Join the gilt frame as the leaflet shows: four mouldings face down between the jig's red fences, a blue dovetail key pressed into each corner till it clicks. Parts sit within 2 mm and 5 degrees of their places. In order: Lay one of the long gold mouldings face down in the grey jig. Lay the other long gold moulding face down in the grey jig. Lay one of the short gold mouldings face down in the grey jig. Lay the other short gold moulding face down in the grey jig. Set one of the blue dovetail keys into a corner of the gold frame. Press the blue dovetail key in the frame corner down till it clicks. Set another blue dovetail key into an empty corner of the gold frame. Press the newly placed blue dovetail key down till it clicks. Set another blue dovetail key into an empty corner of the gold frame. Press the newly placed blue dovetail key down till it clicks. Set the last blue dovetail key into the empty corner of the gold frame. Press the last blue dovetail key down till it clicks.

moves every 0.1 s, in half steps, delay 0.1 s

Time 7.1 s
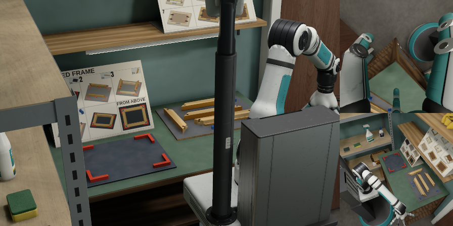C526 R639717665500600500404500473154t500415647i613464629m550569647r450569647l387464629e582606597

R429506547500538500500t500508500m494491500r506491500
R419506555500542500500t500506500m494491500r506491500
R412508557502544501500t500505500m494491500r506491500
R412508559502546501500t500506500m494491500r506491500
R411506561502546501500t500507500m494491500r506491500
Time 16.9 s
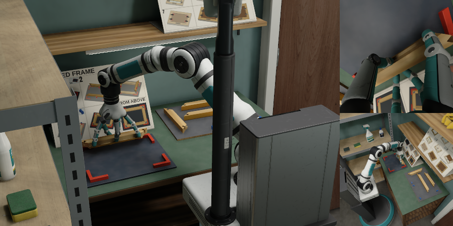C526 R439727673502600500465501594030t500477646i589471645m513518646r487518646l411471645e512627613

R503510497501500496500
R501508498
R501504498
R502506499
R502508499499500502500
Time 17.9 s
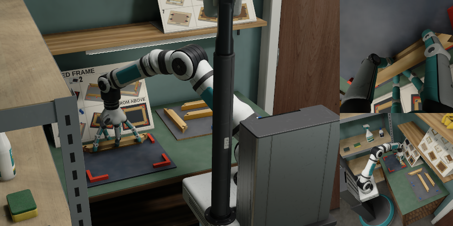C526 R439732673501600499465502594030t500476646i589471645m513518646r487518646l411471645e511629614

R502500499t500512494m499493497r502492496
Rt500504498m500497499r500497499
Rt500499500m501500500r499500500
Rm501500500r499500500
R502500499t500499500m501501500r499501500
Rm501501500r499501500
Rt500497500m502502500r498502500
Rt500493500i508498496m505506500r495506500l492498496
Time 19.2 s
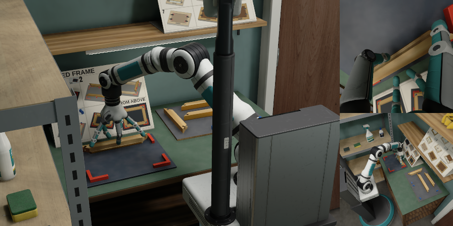C526 R441727674501600499465501594054t500464646i606465635m520528646r480528646l395466636e512628614

R566484540502502501500i505498496
R582494549l497499497
R589496553i502499497
R591498553502500501500i501500499
R591500553i501500499l497499497
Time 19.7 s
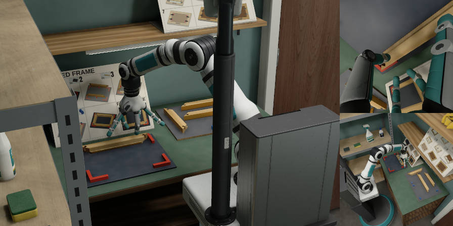C526 R460725687501600500466501594054t500464646i612464630m521528647r480528646l390464631e521623616

R591500555502502501500
R591498555502502501500
R591498553502502501500
R591498553504502501500
R591500555
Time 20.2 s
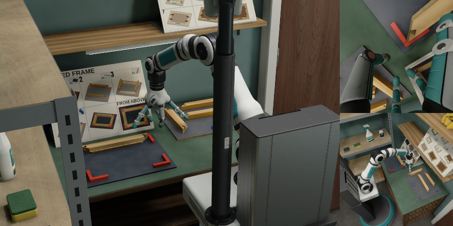C526 R484725702499600501467499595054t500464646i613464629m521528647r480528646l388464630e531620620

R591500555
R591500555502502499500
R591498553
R591498553502502501500
R591500553
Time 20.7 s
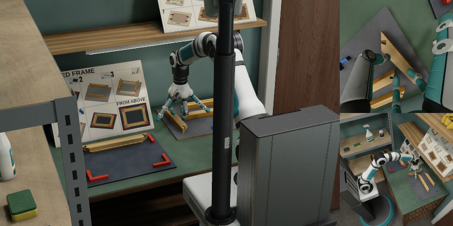C526 R508725717499600503469497595054t500464646i613464629m521528647r480528646l388464630e540622626

R591500553502502501500
R591498555
R584500551504500501500
R575500545
R565498536502502499500
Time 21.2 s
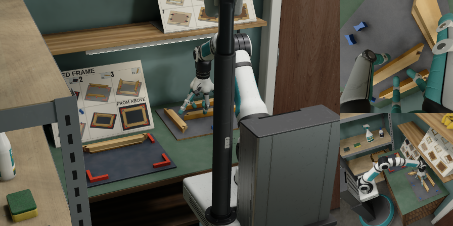C526 R532726732498600504469495595054t500464646i613464629m521528647r480528646l388464630e549626634

R552500529502502499500
R534502519
R522502512
R511502505
hold
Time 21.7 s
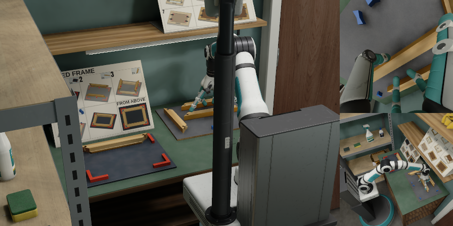C526 R542726738498600505470494595054t500464646i613464629m521528647r480528646l388464630e554630639

hold
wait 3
R499498498
hold
hold
R501498498
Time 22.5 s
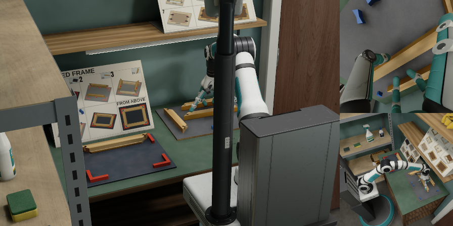C526 R542726738498600506470494595054t500464646i613464629m521528647r480528646l388464630e554630639

hold
R501500498t500501501m499498500l499500499
R501508498t500505501m497495500r502497501
R501518498t500508500m495493500r505494501
R501524498t500510499m493491499r506491500
R501522498t500511500m493490500r507490500
R501516498t500508500m497495500r504495500
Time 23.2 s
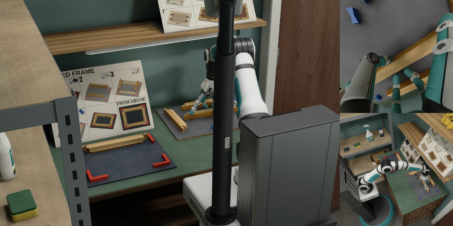C526 R542731738498600506470494595037t500474647i613464629m515521647r484522647l389464631e554632640

R502508499t500499500m500500499r504495500
Rt500505497m498496498r502497498
Rt500511494i495501504m495491495r504492495l501500501
R501502498t500517491i494502505m492488493r506489493l504501504
Rt500517492i494502505m493488494l507502506
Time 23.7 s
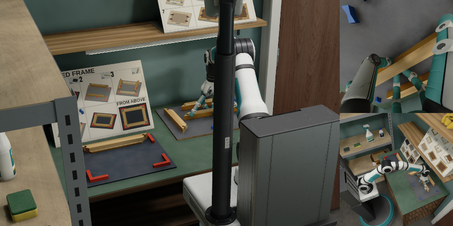C526 R542732738498600506470494595030t500476647i611464631m512518646r488518646l390464632e554632640

R501498498i494502505l508502506
R501488498t500516492i494502505l506502505
R501476496i494502504m495488494r505489494l505501503
R503460490i494502504l505502503
R504452476i494502504l503501502
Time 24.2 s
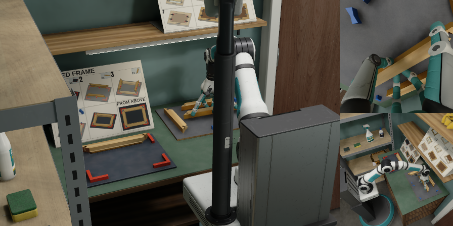C526 R542729738498600506470494595029t500476647i601467638m512518646r488518646l399467639e554632640

R506458446i493502504r504489495l505502503
R508472417i493502504l505502503
R508484399i493502504
R506492392i494502503m496487494l504501502
R498498390
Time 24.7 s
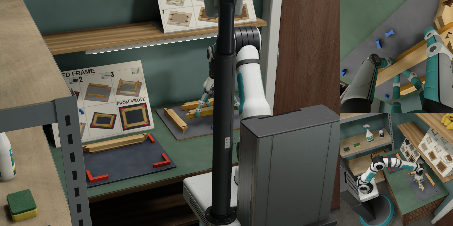C526 R543722719498600506470494595029t500476647i592470644m512518646r488518646l406469643e555618625

R490498390r503488495l503501501
R475498392498498501500
R461498397l503501501
R447498405
R434500412500498500500
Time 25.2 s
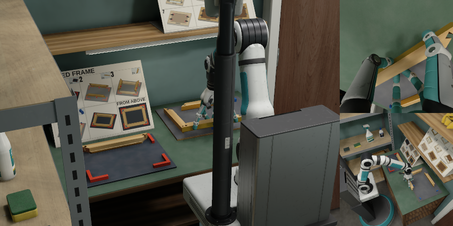C526 R537722690498600506469494595029t500476647i589471645m512518646r488518646l410471644e556606604

R424500420
R418500428
R412502433m497487494
R410502434498498501500
R411500437
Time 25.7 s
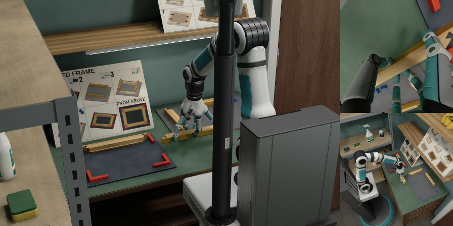C526 R515723670498600506468493595029t500476647i589471645m512518646r488518646l410471645e553602591

R411500437
R409500436
R409502436499498502500
R409502438m498486494r502488495
R409500438
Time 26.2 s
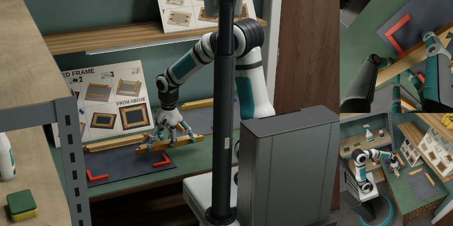C526 R490724653499600506467494594029t500476647i589471645m512518646r488518646l410471645e548602588

R409500436
R411500437499498502500
R415500440
R421500446498498501500
R434502453
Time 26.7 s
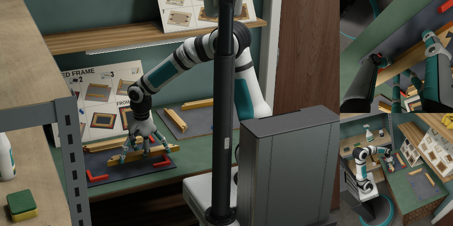C526 R466724636499600506466494594029t500476647i589471645m513517646r488518646l410471645e539604587

R448502463r501487494
R467504477
R481506487
R491504494
R499500496
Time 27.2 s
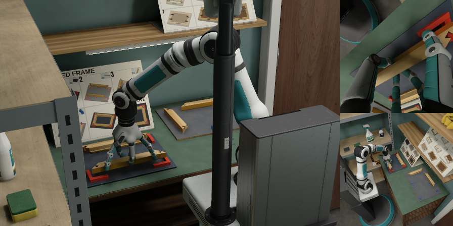C526 R455726629498600505466494594029t500476647i589471645m512517646r487517646l410471645e532606587

Rt500517491m499487494r501488495
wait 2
R502498501
hold
R504498501
R504498501
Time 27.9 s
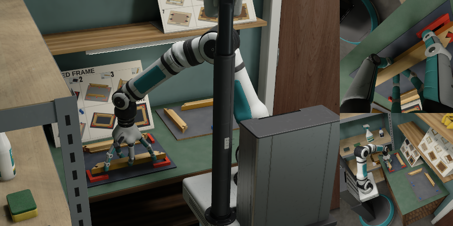C526 R455726629498600505466494594029t500476647i589471645m512517646r487517646l410471645e532606587

Rm500487495r500488496
hold
hold
R501500502498500501500
R501504504495500505500
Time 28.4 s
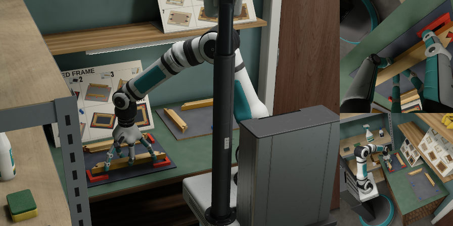C526 R455727629498600505466494594029t500476647i589471645m513517646r487517646l410471645e532606587

R501508502495500505500
R502510501497500503500
R504508499
R506506500
R504506499
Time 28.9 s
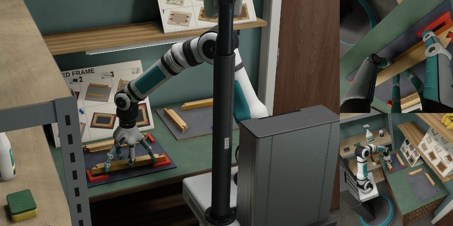C526 R455729630495600502466497594029t500476647i589471645m513517646r487517646l410471645e531607589

R503508497501500498500
R501510496501500496500
R501508496503500497500t500518490m500487495r499488495
R503506497503500497500
R503504497
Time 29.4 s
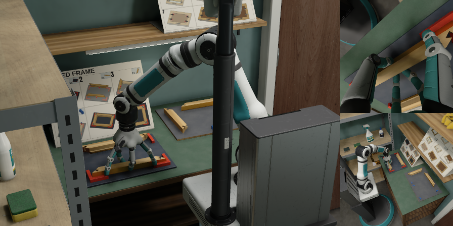C526 R455732629498600503466496594029t500476647i589471645m513517646r487517646l410471644e529608589

hold
hold
Rt500515492i508497496m500489496r499490496l492497496
Ri509497495l491497495
hold
Ri508497495l492497495
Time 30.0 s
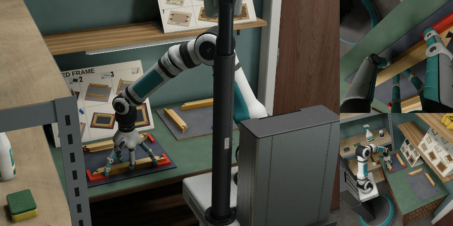C526 R455732629499600503466496594029t500475647i595469642m513517646r487517646l404469642e528608589

Ri508498495l493498495
hold
Ri504499497l496499497
Ri503499497l495498496
hold
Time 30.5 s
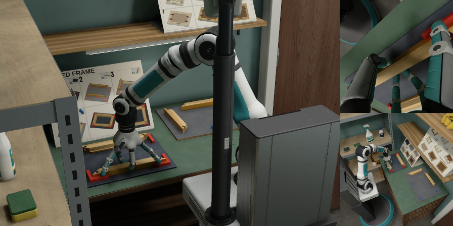C526 R455732629498600504466496594029t500475647i604467636m513517646r487517646l396467636e528608589

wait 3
R503498497
hold
hold
R503500497t500511494i503499497m499493497r501493497l498499498
Rt500504498i501500499m500497499r500497499l499500499
Rt500499500i499500500m501500500r499500500l501500500
Rm501500500r499500500l501500501
Rt500499500i499500501m501501500r499501500
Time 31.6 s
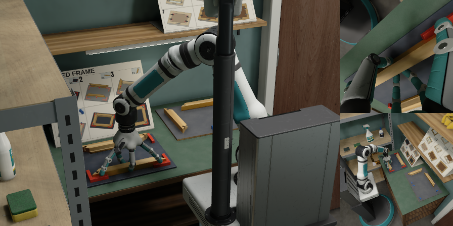C526 R455732629498600504466496594031t500474647i607466633m512518646r487518646l392465632e529608589

Rt500499500m502501500
Rt500497500m503502500r497502500
Rt500494500i502499499m507507500r494507500l499500499
R504490499t500491500i503499498m510511500r490511500l497499498
R504476501i504498497m510512500r490512500l497499497
R507460506499504502500t500497500i504499497m505506501r495506501l497499498
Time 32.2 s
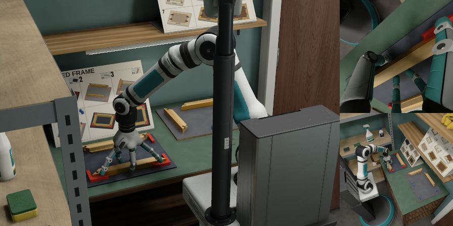C526 R456731629499600504466496594050t500466647i609465632m520526646r480526646l389464631e529608589

R513452514499510502500m500501501r500501501
R532460535498526499500
R549474559498542499500m498498500r502498500l497499497
R559486574498552501500l498499498
R568494580498558501500
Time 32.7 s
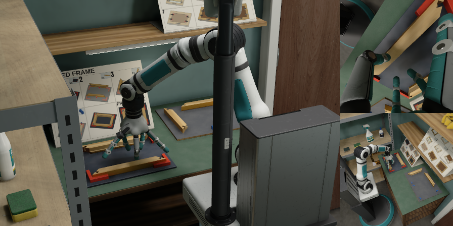C526 R463722638498600503488497599056t500465647i613464629m521529647r479529647l389464631e535605588

R569498583498562499500
R569498583500562500500
R569498583500560500500
R569496583500560500500
R568496585500560500500
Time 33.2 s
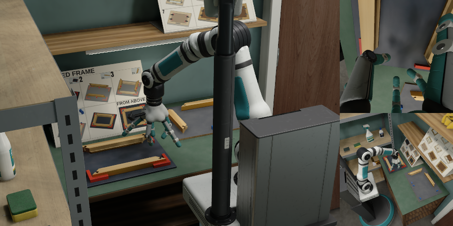C526 R481722661499600501544500590055t500465647i613464629m521529647r479529647l387463629e540605595

R567498584498560499500
R564498585498556499500
R561498589501552498500
R554498593501548498500
R544498597501542498500
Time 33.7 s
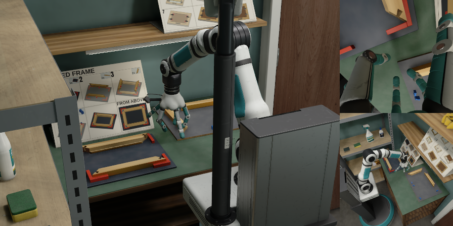C526 R498722685499600500584501555055t500465647i613464629m521529647r479529647l387463629e542609606

R531498599500532500500
R518498602502522501500
R505498597
R497500588
R494510569
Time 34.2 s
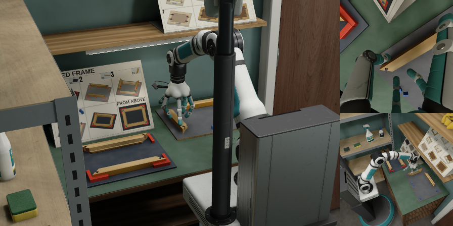C526 R503722712500600499594501535055t500465647i613464629m521529647r479529647l387463629e540619623

R497518549
R499522527
R502520509
R502510501
hold
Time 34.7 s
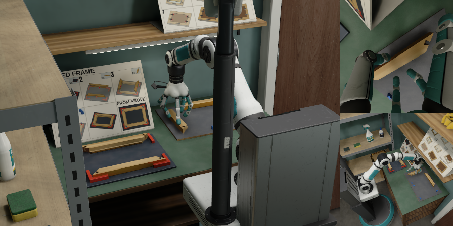C526 R502727721500600500593500536055t500465647i613464629m521529647r479529647l387463629e538628632

hold
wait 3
R502508499t500504500m498497500r502497500
R503518497t500507500m496494500r504494500
R503522497498502499500t500510500m494492500r506492500
R502518499t500511500m493490500r507491500
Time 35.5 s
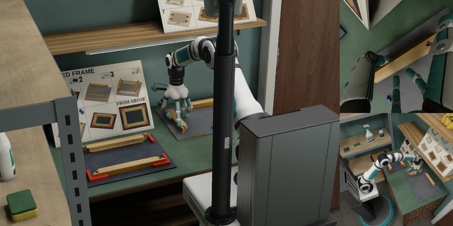C526 R502730721500600500593500536047t500470647i613464629m519525647r481525647l387463629e537629633

R502512499500500500500t500511500m493490500r507490500
R502506499t500503498m498498498r502498498l501500500
R502504499t500509495i495501504m496494496r504494496l503501503
Rt500515491i494502505m493490493r507490493l506502505
Rt500515492i494502505m493489494l506502506
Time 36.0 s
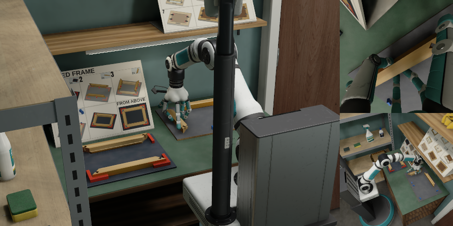C526 R502732721500600500594500535031t500477646i610464631m514519646r487520646l390464632e537630634

Ri494502505r506489494l507503506
R503498497i494502505r505489495l506502505
R503490495i494502504l505502504
R503480490i494502504m495489495
R505472474i493502504l502501501
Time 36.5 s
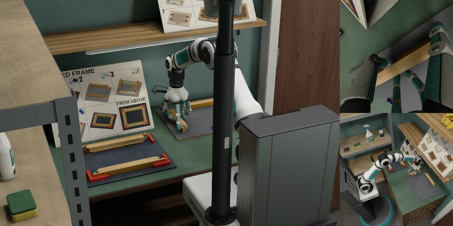C526 R502731721500600500594500535030t500477646i601467638m513519646r487519646l399467639e537629633

R507470452i493502504r504489495
R509474428i493502504
R510478409i493502504l504501502
R507482398m496488495l505502503
R498484392
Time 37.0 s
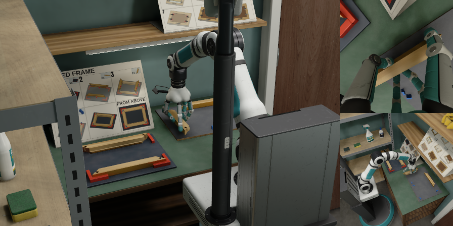C526 R504725703500600500594500535030t500477646i592470644m513519646r487519646l402468641e540618622

R483486392i498501501l505501503
R468486396
R447488405
R432490415m497488494r503488494
R417494430
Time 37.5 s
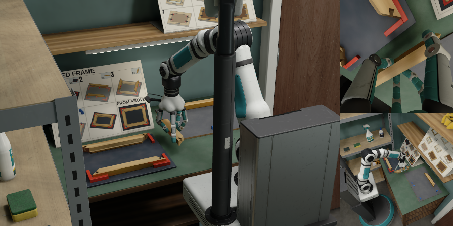C526 R494722676500600500594500535030t500477646i589471645m513519646r487519646l408470644e542608603

R408496442
R402496449
R401496453
R400498455r502489495
R400498457
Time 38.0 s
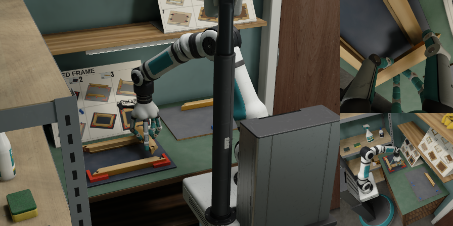C526 R468722661501600500594499535029t500477646i589471645m513518646r487518645l408470644e534609600

R400498457
R400498455499502502500
R400498455t500515492m498488495
R400496455
R406496458
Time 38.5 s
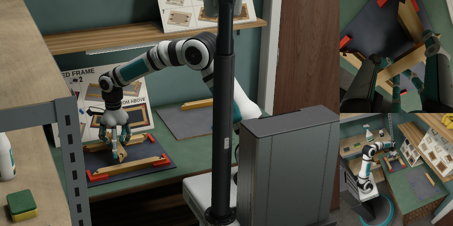C526 R440722649501600500594499534029t500477646i589471645m513518646r487518645l408470644e520615600

R413498460
R428502466
R445506473
R467510485
R486514492
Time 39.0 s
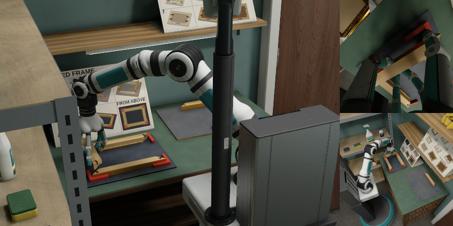C526 R420723640501600500594500534030t500477646i589471645m513518646r487518645l408470644e507624599

R497508497t500516492m499488495r501489496
hold
hold
hold
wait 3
R501502496
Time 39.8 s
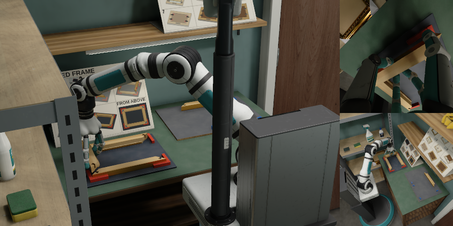C526 R419725640500600500594500534030t500477646i589471645m513518646r487518646l408470644e505626599

R501508496499498502500
R501512496m500488495r500488495
R502512499499500502500
R504508499
R508504500
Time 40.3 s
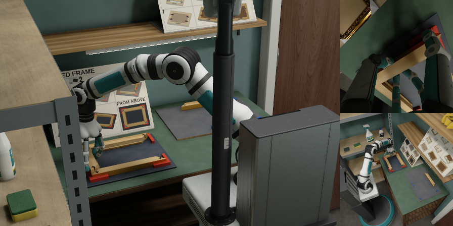C526 R418728640499600499594501535030t500476646i589471645m513518646r487518646l408470644e505626599

R506506500
R504512499
R502516499
R502512499
R502508499
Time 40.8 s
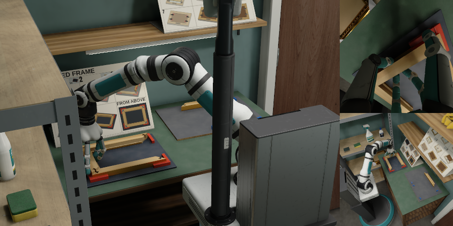C526 R419731640499600499594501535030t500476646i589471645m514518646r487518645l408470644e504627600

R502504499
hold
hold
R502502499t500509496m500494498r500495498
Rt500499500m500499500r500499500
R502502499m500501500r499500500
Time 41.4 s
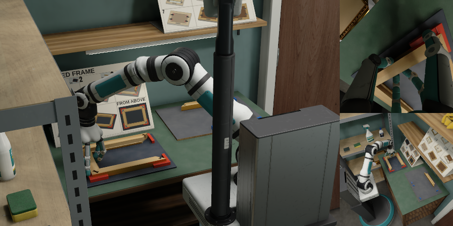C526 R419732640498600499594502535030t500476647i590471645m514518646r487518645l408470644e504627600

Rm501501500r499500500
Rt500500499r499501500
Rt500499500m502501500
Rt500495500i501499499m504504500r496504500l499500499
R502500499t500491500i509497495m507509500r493509500l491497494
R502490499i518493488r492510501l488497493
R504478499i515494490m504506501r495507501l482494487
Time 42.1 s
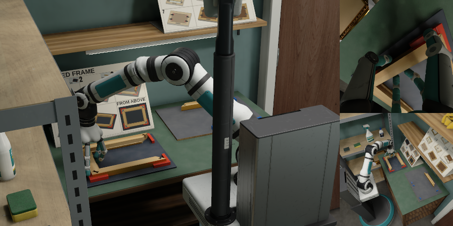C526 R419732640499600499594502535046t500468647i594470643m518524646r482524646l404468642e504627600

R509460505500502500500i516495488r498503501
R520450511500508500500i509497493l493498494
R542460530500516500500l496499497
R564478546502526501500r501500500
R580492559502532501500
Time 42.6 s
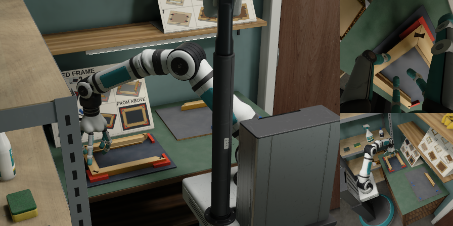C526 R425723645499600500596501527055t500465647i612463629m521528647r478529647l388464630e508623600

R587498563500534500500l499500499
R591502564500536500500
R591502564502536499500
R589500563502536499500l498499498
R589500563500536500500
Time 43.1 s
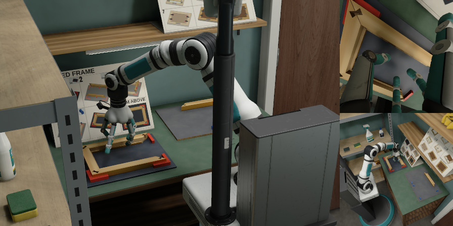C526 R448724662498600501600502494055t500465647i612463629m521528647r479529647l389464631e520617604

R591502564500536500500
R590502566502536501500l499500499
R588500565502536501500
R589500563502536501500
R589502563502536501500
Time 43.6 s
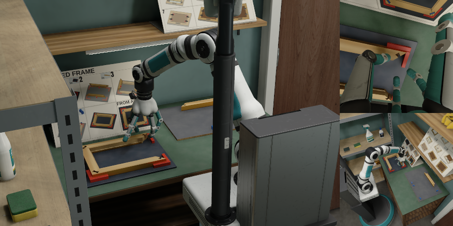C526 R472724680498600502592503461055t500465647i612463629m521528647r479529647l388464630e530614609

R589502563502536501500l498499498
R591502564502536501500
R590500566502536501500
R588500565502536501500l500500499
R589502563502534501500
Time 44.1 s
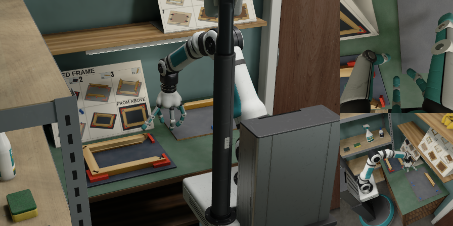C526 R496725698498600503573504432055t500465647i612463629m521528647r479529647l387463629e538614615

R589504563502534501500
R588502565502536501500l496499497
R585500568502534501500l496499496
R582500574503532503500
R574500580507530504500
